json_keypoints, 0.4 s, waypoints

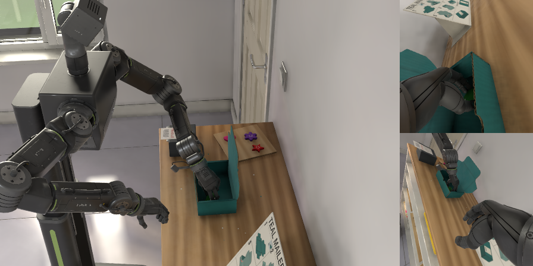R 298 -300 217, 4 4 -100, 74 67 5, 36, tips 13 15 104, 17 64 105, 4 63 105, -11 64 102, -23 66 92. L 451 11 29, 16 13 -98, -63 78 1, 25, tips 13 -21 105, 20 -57 105, 5 -58 106, -8 -36 47, -18 -35 43. Base. Camera 548 -1411 1397, -7 79 -60, 100 8 -2
{"right": {"points": [293.3, -304.2, 336.4, 277.0, -318.5, 215.1, 318.6, -281.1, 218.1], "thumb": [12.5, 15.0, 104.3], "index": [17.5, 63.8, 105.1], "middle": [3.5, 63.4, 105.1], "ring": [-10.6, 64.0, 102.4], "little": [-22.9, 65.9, 92.1]}, "left": {"points": [431.9, -5.0, 146.0, 436.7, 28.4, 28.7, 464.7, -6.4, 28.4], "thumb": [13.2, -20.6, 104.6], "index": [19.7, -57.5, 104.8], "middle": [4.9, -58.3, 106.5], "ring": [-8.5, -35.9, 47.3], "little": [-18.3, -34.8, 42.7]}, "base": [0.0, 0.0, 0.000]}

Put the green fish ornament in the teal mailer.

{"right": {"points": [293.5, -304.1, 336.3, 276.9, -318.7, 215.0, 318.9, -280.9, 217.9], "thumb": [12.1, 14.2, 105.1], "index": [17.4, 63.3, 104.6], "middle": [3.6, 62.7, 104.6], "ring": [-10.5, 63.4, 102.4], "little": [-22.8, 66.0, 92.1]}, "left": {"points": [430.7, -3.7, 132.3, 440.4, 24.0, 14.9, 459.9, -0.3, 14.9], "thumb": [13.4, -30.2, 102.7], "index": [19.7, -57.8, 104.8], "middle": [5.1, -47.4, 102.5], "ring": [-8.7, -35.3, 47.1], "little": [-18.0, -34.8, 42.6]}}
